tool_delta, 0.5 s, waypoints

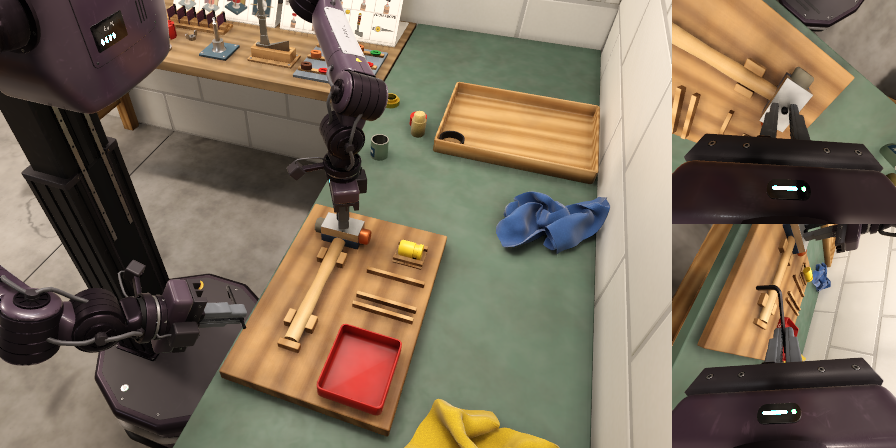R -165 683 472, 78 49 38, 45 -87 21, 4. L 5 740 740, 0 100 0, -13 0 99, 15. Base. Camera 825, -1 71 70, 100 1 0

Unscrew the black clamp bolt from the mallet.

R500500500500500500496 L499501499500500563500 B500500500
